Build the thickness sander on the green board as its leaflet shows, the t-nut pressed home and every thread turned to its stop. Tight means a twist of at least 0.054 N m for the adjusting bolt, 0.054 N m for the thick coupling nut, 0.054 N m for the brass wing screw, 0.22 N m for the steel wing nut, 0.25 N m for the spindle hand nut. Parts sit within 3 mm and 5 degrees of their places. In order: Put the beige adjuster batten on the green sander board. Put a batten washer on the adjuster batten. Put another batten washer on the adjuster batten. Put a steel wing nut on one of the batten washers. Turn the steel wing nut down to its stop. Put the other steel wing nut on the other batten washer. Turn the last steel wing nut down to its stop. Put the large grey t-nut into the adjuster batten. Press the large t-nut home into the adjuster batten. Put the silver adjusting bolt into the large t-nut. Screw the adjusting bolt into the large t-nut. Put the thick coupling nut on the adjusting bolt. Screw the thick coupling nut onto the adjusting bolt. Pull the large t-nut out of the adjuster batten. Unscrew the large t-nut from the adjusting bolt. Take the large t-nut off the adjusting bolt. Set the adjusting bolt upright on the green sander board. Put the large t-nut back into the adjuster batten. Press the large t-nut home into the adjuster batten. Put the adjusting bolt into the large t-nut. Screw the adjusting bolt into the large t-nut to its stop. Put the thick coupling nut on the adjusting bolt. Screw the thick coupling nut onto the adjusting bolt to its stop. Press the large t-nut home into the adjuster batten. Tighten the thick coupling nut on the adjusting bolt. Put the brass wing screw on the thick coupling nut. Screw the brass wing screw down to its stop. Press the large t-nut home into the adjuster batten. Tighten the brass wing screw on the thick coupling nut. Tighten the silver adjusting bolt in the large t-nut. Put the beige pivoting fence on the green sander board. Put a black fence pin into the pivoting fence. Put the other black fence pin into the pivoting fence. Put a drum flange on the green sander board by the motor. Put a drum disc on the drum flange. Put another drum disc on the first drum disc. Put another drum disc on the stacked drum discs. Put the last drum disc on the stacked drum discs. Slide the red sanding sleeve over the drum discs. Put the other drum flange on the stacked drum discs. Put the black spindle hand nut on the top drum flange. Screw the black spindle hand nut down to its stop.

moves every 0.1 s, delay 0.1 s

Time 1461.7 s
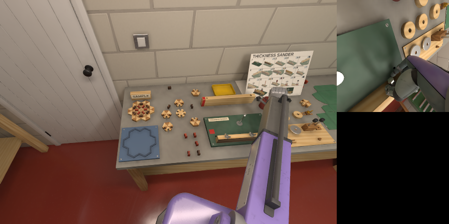C552 R631695364453567442579561506010t515526622i515569623m507534580r492530573l482531564e621639367

Rm499501503r500501503l500501502
Rm499501503l499501505
Rm500501503
Rm500501503
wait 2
R501500499499500508500t500504500i500497500
R501500499498500515500t500506500i500496500
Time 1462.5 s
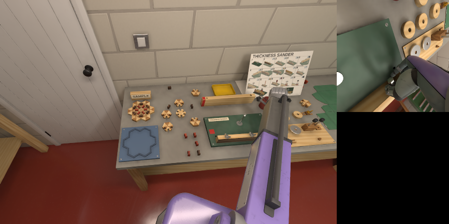C552 R631695364453567442579561506011t515526622i515568623m506536586r492531578l482532570e621639367

R502500500499500513500
Rt500504500i501496500
Rt500504499i500496500l501500500
R499499499500500496500t500508497i501492498m500499497r500500497l501500498
R497497498502500477500t501513495i502487497m500498496r500499496l502499496
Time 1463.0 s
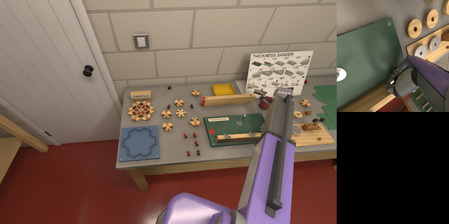C552 R631695364444558441569572505002t515533622i516563622m506536586r492531578l482532570e628640368

R494496498504500456500i502487497m500498496r500499496
R491495497508500443500t502513495m500498496r500499496l502499496
R490497497511500439500m500498496r500499496l501499496
R490499497512499440500t501510497i501491498m501499496r500499496l501499496
R490501498511498443500t501507498i501493499m501499496r500499496l501499496
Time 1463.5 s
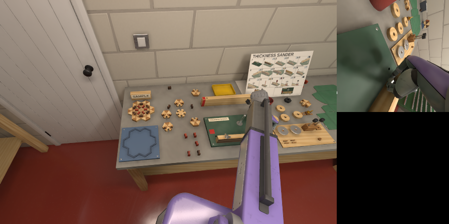C552 R630695364496586448599510508000t515534621i516561622m506533580r492530573l483531564e596642362

R493501499507498462500t501506499i501495499m500499496r500499496l501500497
R497501499503498484500t500504499i500497499m500499496r500499496
R500500499t501505499i501494499m500500498r499500497l500501500
Ri500495499m500501499
Rt501505499
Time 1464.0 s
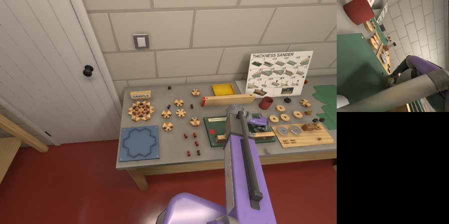C552 R630695364543580457590456508000t515534622i516562622m507532575r492528568l484530559e576657357

Rt500502499i500498499r500500499
Rt500500499i501500500m500499500r501500500l501500500
R502499499498501511500t500499500i500501500
R505498499495502530500t500499500
R508498500492502546500t500498500
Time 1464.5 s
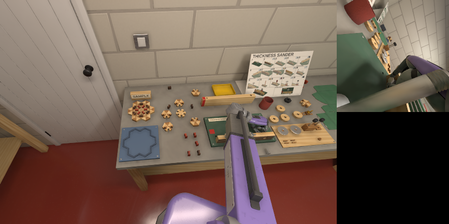C552 R630695364539581456592461508000t515533621i516564623m507532575r493529568l483530559e578656357

R509499501490500552500i500501500
R509500502490499554500t500495500i499504500m500500501r499500500l500500501
R508500501492499553500t500494500i499505500m500502505r499500503l499501504
R506500501495500543500m500502506r499501506l499500505
R504499500498500523500t500498500i500501500r499502506
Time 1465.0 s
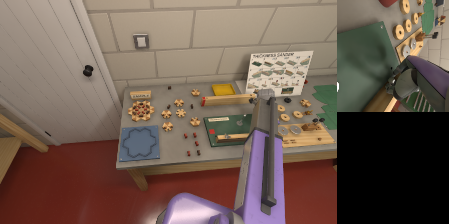C552 R630695364467576443589544507006t515528621i515567623m507532576r492529569l483531560e611639365

R501499499499500508500m500501503r500502505l500500505
Rm499501503r500502504l500502507
Rm499501503r500501503
R500499499500501501500t500501500m499502505
R501500499500500507500t500504501i500496500m500502504
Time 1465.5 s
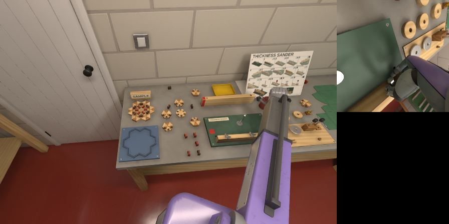C552 R631695364452566442578562506010t515526621i515569623m506534583r492531578l482532569e621639367

R502501499499500513500
R502501500499500511500t500504500
Rt500505500i501496500
Rt500504499
R499498498500500496500t501508497i501492498m500499497r500499496l501500498
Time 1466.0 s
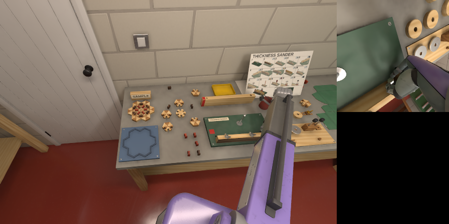C552 R631695364444558441569572506004t515531622i515564622m506536587r491532578l482532570e628640368

R497497498502500477500t500501500i500498500m500500501r500500499l500500501
R494496498505501455500t500505499i500494499m500500499r500499499l501500500
R490496498509501443500t501511497i502490498m500499496r500499496l501499497
R490497497511500440500t502514495i502487497m500498496
R490499497512499439500t502511496i502489497m500498496r500499496l502499496
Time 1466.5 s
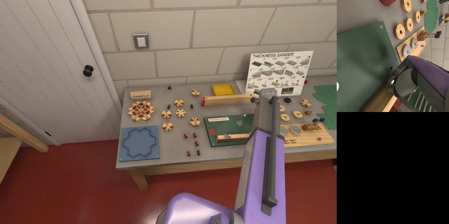C552 R631695364478581445595530507000t515534622i516561622m506536585r492531577l482532569e605640364

R490501498511498443500t501507497i501493498m500498496r500499496l502500496
R493501499507498462500t500505498i500496499m500499496r500499496l501500496
Rt500503499i500497499m500499496r500499496
Ri500495499m500500497r500500496
Rt501506499i501494499m500500497
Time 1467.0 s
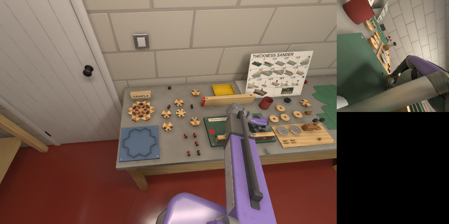C552 R630695364542580457590457508000t515534621i516562622m506533578r492529571l483531562e577657357

Rt501507498i501493499m500500497r500500497l500500499
Rt501503499i501497499m500500499r500500499
Rt500499500i499500500m500500502r500500501l500500501
R501499500498500511500i500501500m500500502
R505498500495501530500t500499500
